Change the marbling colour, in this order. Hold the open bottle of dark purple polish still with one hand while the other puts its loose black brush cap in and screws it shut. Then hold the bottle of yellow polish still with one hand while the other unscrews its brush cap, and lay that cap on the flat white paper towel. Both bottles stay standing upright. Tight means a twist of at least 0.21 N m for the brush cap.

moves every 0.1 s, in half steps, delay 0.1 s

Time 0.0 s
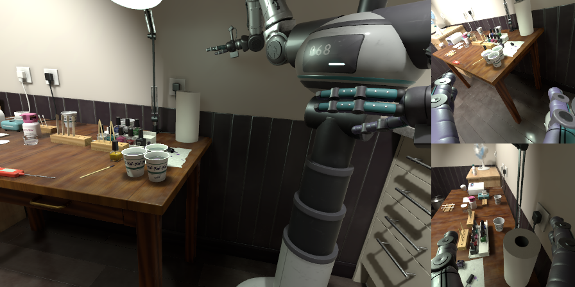C517 R494478474408523531530494595083t500450596i508549597m492549597e524425426 L540512314444528578581538544083t500550596i508451597m492451597e599457282

hold
R499500502
R495500504504502500500
R487500511509504501500
R476502516516506500500e497502505
R469502521522510499500e498504508
R462504524522514499500e491506507
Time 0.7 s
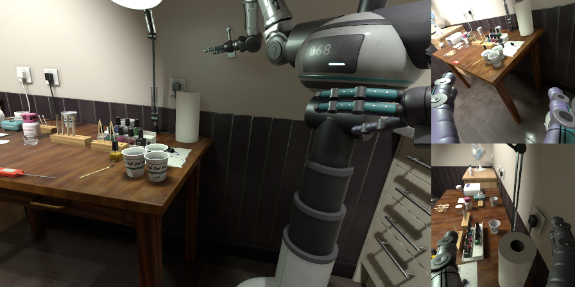C517 R491478476409521535533487594083t500450596i508549597m492549597e523426427 L540512314444528578581539544083t500550596i508451597m492451597e599457282

R453508523523516500500e488508509
R448510520523520497500e488510509
R446516516519522495500e488508509
R444522508511524493500e487510511
R445530498503526490500e485510510
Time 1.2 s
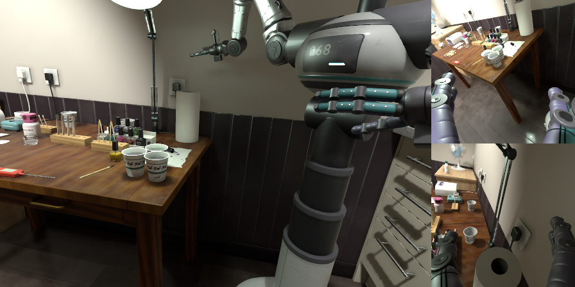C517 R478480482416514553547468582083t500450596i508549597m492549597e520428430 L540512314444528578581539544083t500550596i508451597m492451597e599457282

R448538482497524486500e486510508
R448546466487520483500e486512508
R450552451476516481500e489510507
R453554434468510479500e489510507
R455552419464504478500e491508507
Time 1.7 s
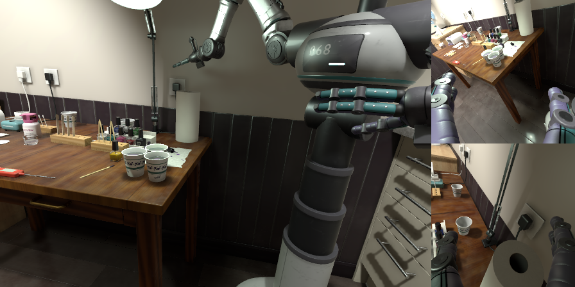C517 R463493474432533566558467575083t500450596i508549597m492549597e515431432 L540512314444528578581539544083t500550596i508451597m492451597e599457282

R460546408461498479500e492508505
R466538402460492481500e492506505
R470526403460488485500e495504504
R476518408463488487500e497504505
R482510421470488491500e498504503
